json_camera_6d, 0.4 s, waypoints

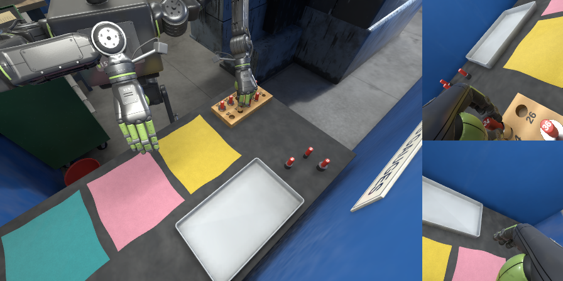R -166 -28 543, 1 56 83, 34 78 -53, 96, tips 15 -12 123, 21 106 124, 4 106 125, -13 107 122, -28 104 102. L 125 -162 857, 2 59 81, -25 -78 58, 7, tips 15 -34 124, 23 -55 125, 6 -58 125, -10 -43 56, -22 -42 51. Base. Camera 705, -1 -56 -83
{"right": {"position": [-0.166, -0.028, 0.543], "rotation": [0.942, -0.284, 0.179, 0.336, 0.779, -0.529], "gripper": 0.096, "thumb": [0.015, -0.012, 0.123], "index": [0.021, 0.106, 0.124], "middle": [0.004, 0.106, 0.125], "ring": [-0.013, 0.107, 0.122], "little": [-0.028, 0.104, 0.102]}, "left": {"position": [0.125, -0.162, 0.857], "rotation": [-0.967, 0.215, -0.137, -0.255, -0.777, 0.576], "gripper": 0.007, "thumb": [0.015, -0.034, 0.124], "index": [0.023, -0.055, 0.125], "middle": [0.006, -0.058, 0.125], "ring": [-0.010, -0.043, 0.056], "little": [-0.022, -0.042, 0.051]}, "base": [0.000, 0.000, 0.000]}

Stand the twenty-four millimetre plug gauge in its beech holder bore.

{"right": {"position": [-0.166, -0.028, 0.543], "rotation": [0.942, -0.284, 0.180, 0.336, 0.779, -0.529], "gripper": 0.096, "thumb": [0.015, -0.012, 0.123], "index": [0.021, 0.106, 0.124], "middle": [0.004, 0.106, 0.125], "ring": [-0.013, 0.107, 0.122], "little": [-0.028, 0.104, 0.102]}, "left": {"position": [0.126, -0.160, 0.862], "rotation": [-0.967, 0.218, -0.133, -0.254, -0.771, 0.584], "gripper": 0.000, "thumb": [0.016, -0.052, 0.118], "index": [0.022, -0.047, 0.122], "middle": [0.005, -0.046, 0.119], "ring": [-0.010, -0.043, 0.056], "little": [-0.021, -0.042, 0.050]}, "base": [0.000, 0.000, 0.000]}
